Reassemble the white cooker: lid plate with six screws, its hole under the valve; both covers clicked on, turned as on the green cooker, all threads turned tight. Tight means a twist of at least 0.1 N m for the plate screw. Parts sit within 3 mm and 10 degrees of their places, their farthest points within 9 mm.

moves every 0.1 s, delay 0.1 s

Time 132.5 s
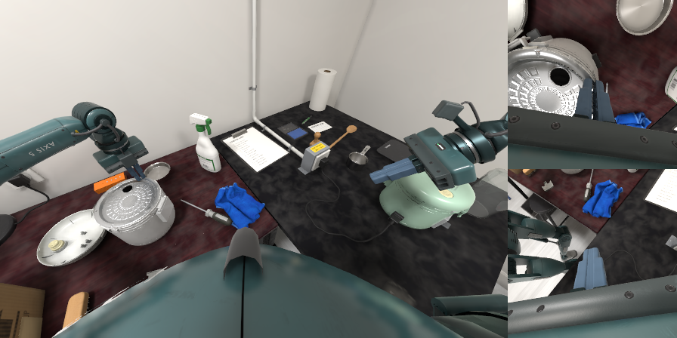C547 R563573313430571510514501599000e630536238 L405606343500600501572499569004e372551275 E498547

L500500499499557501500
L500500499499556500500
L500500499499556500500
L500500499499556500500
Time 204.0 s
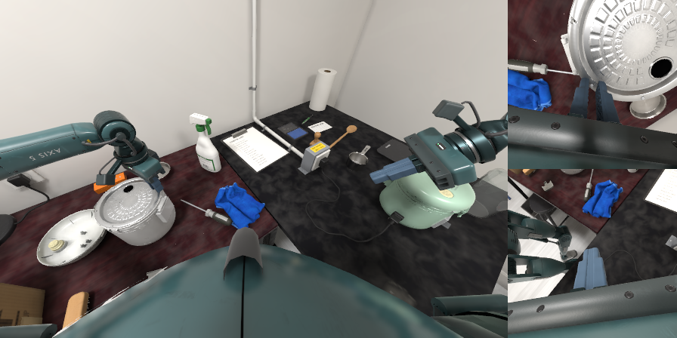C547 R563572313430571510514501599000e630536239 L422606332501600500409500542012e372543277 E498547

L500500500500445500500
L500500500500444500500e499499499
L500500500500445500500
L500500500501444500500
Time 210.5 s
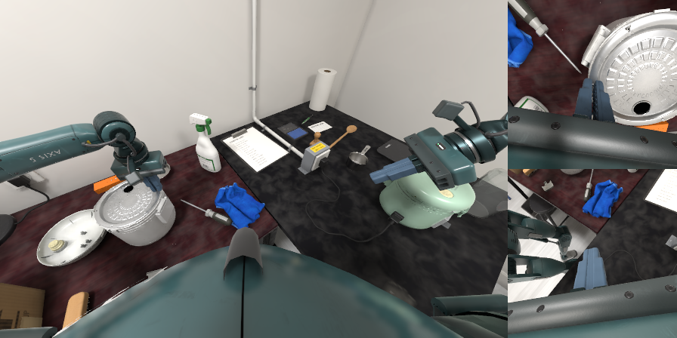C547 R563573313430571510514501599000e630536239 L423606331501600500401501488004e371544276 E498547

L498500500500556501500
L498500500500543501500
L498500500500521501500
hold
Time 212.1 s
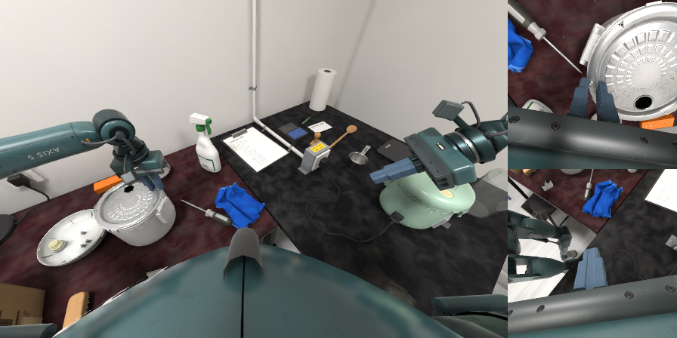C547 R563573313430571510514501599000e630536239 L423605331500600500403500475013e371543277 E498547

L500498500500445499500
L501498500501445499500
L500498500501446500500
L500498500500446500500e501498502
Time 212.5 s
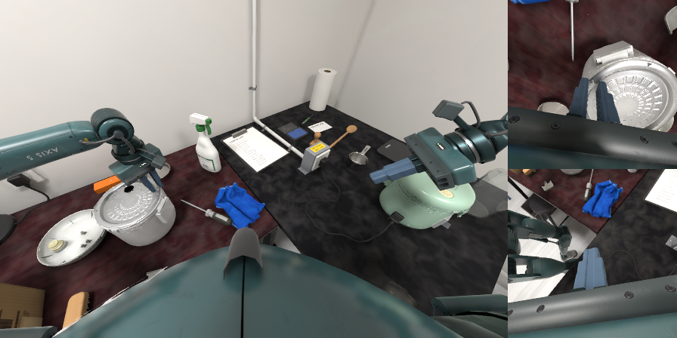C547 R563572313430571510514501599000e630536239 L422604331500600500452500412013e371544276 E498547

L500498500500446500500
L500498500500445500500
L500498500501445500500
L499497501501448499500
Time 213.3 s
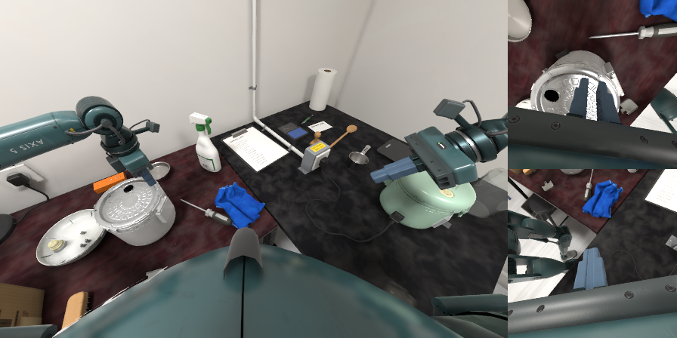C547 R563572313430571510514501599000e630536239 L420597333502600502574500433013e370543275 E498547

L480500511504483499500e496496492
L476502512504483499500
L474502512504482499500
L474502512504482500500
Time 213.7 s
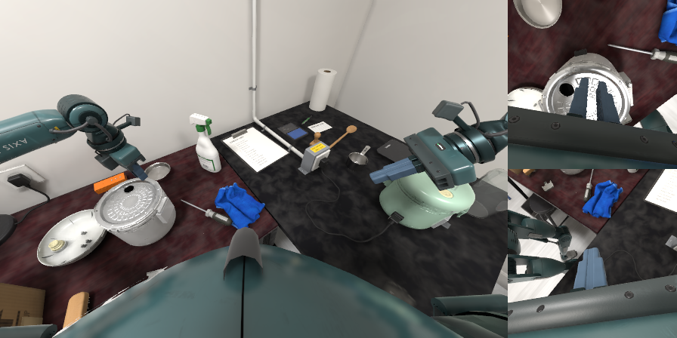C547 R563573313430571510514501599000e630536239 L411598338503600508589502455013e368542271 E498547

L474501513504483500500
L474501513504483499500
L473502513504482499500
L473502513504482500500
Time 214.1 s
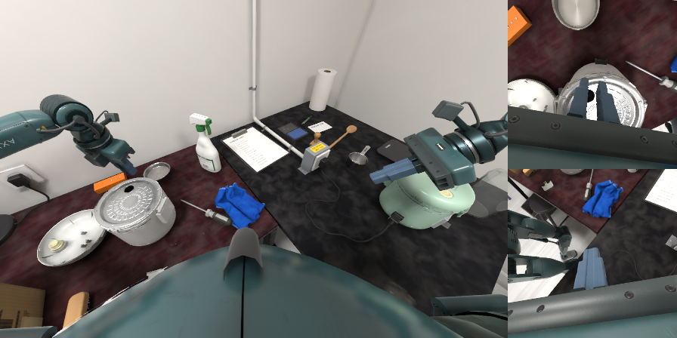C547 R563573313430571510514501599000e630536239 L399598343501599514598502481013e367542268 E498547

L474502513504483500500
L474502513504483499500
L474503512505482499500
L474504512505482500500
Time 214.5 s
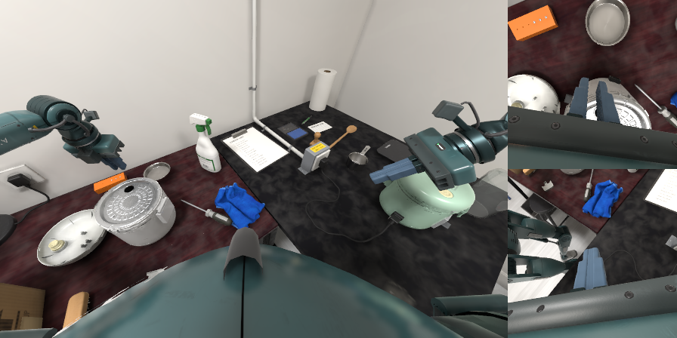C547 R563573313430571510514501599000e630536239 L388599349497598520600501508013e367543267 E498547

L474506512504482501500
L475509512503483501500
L476511511503483502500
L476512510503483503500
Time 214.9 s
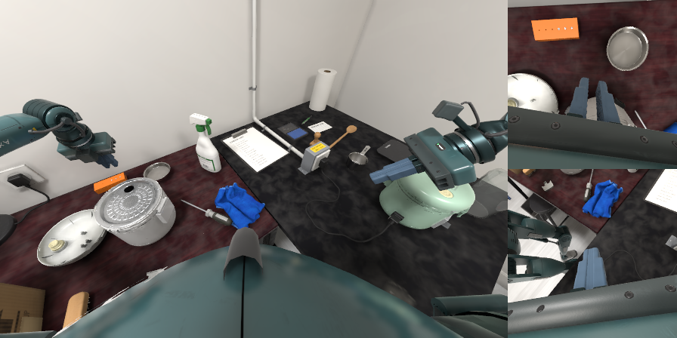C547 R563573313430571510514501599000e630536238 L377602355491597523594501534013e367544268 E498547

L476514510503482503500
L476515510503482503500
L476514510504482503500e505502510
L476514510504483503500
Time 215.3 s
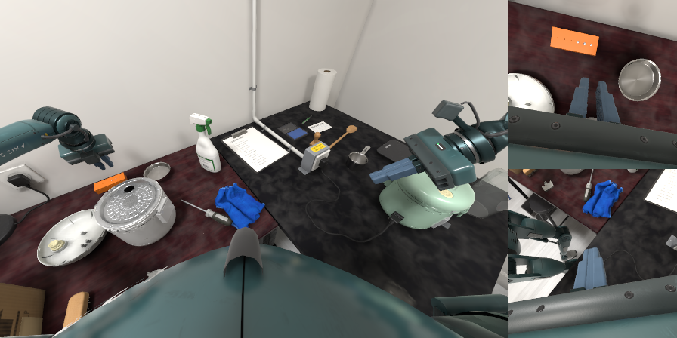C547 R563573313430571510514501599000e630536238 L366609359480595524581502558013e369546272 E498547

L476513510503483503500
L477515509503482503500
L477515509503482503500
L477514509503483503500
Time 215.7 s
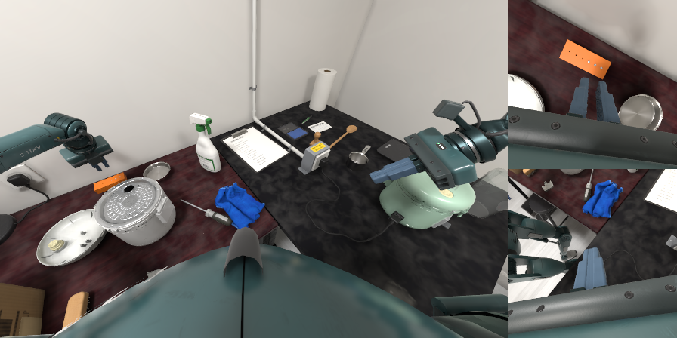C547 R563572313430571510514501599000e630536238 L356615364470593521562502578013e373548278 E498547

L480514508503483503500
L483515506503483503500
L486520505502488503500
L488525505501494502500
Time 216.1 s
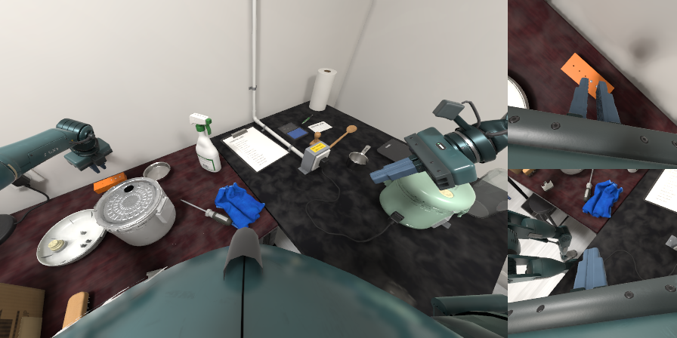C547 R563572313430571510514501599000e630536239 L347621367462591516541501591013e379552285 E498547

L493529502
L498529501
L500519500
hold
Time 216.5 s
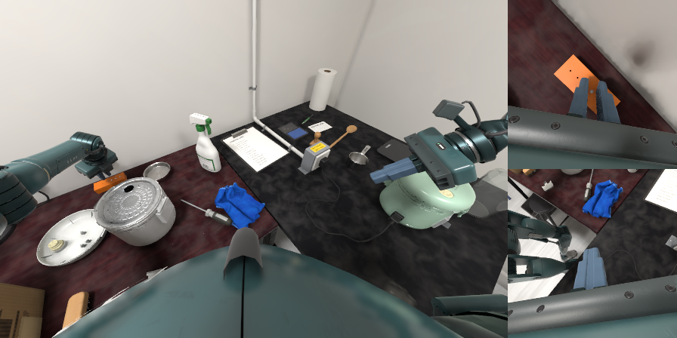C547 R563572313430571510514501599000e630536239 L345633368461591515538501593013e387559291 E498547

hold
hold
hold
L501502501
L502503501501500500500
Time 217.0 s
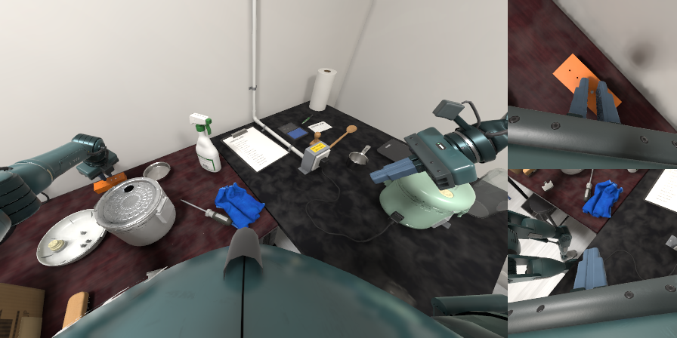C547 R563572313430571510514501599000e630536239 L345634368460591516538501592013e388559292 E498547

L503504501
L502504501500501499500
L501505501
L501504500500500500500
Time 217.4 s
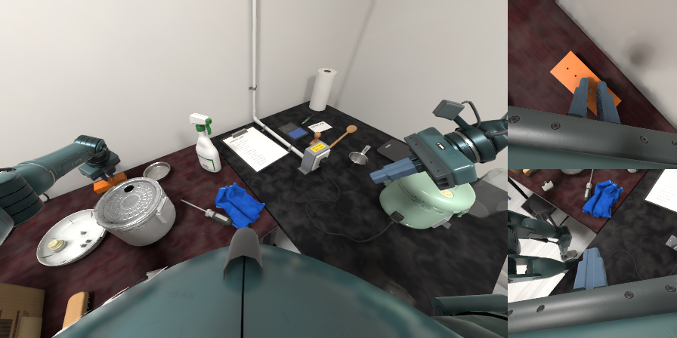C547 R563572313430571510514501599000e630536239 L346635369461591517538500592013e389560292 E498547

L500503500
L499503500
L500503500
L500500500
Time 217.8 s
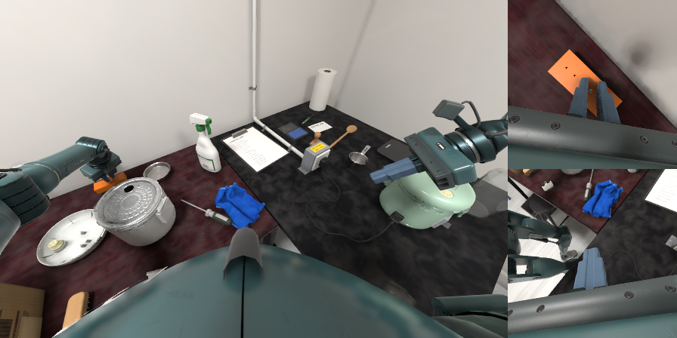C547 R563572313430571510514501599000e630536239 L346637369461591517538500592013e390561293 E498547

hold
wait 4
L500500500500500500497
L500500499
L500500499500500500497
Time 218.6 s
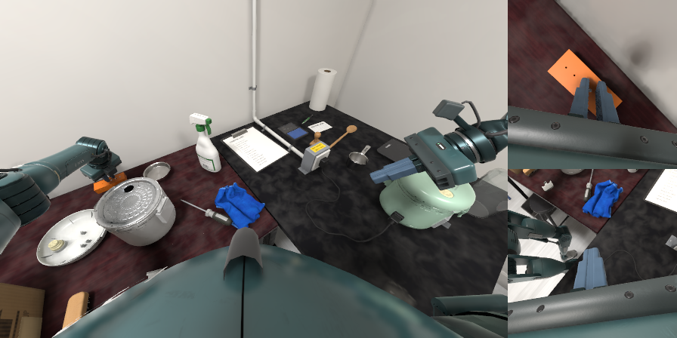C547 R563572313430571510514501599000e630536239 L346637369461591517539500592010e390561293 E498547

hold
L500500500500500500497
hold
hold
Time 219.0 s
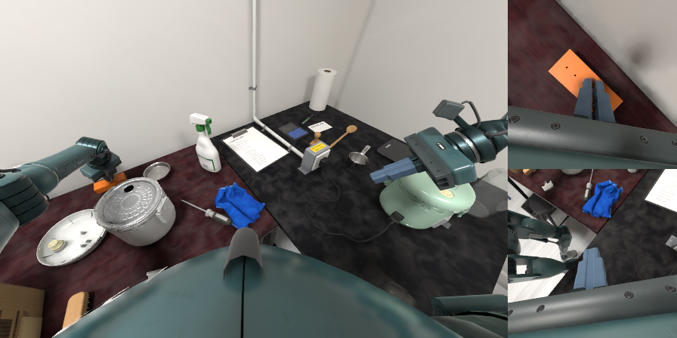C547 R563572313430571510514501599000e630536239 L346637369461591517538500592004e389561292 E498547

hold
L500498500
L500496500500500500507
L500494500
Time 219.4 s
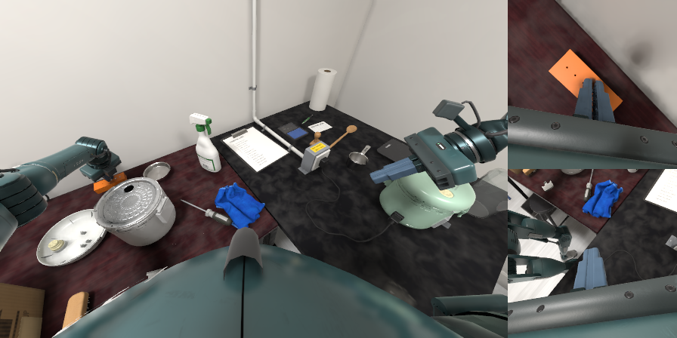C547 R563572313430571510514501599000e630536239 L346636368461591517539500592004e389561292 E498547

L500494500
L500492500
L500490500
L500487500
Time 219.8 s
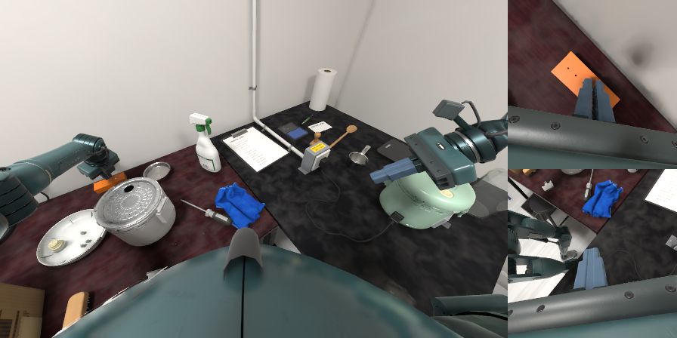C547 R563572313430571510514501599000e630536238 L346633368461591516538500592004e387559291 E498547

L501483499
L508478491500498500500
L516474482500497500500
L520470475500496500500
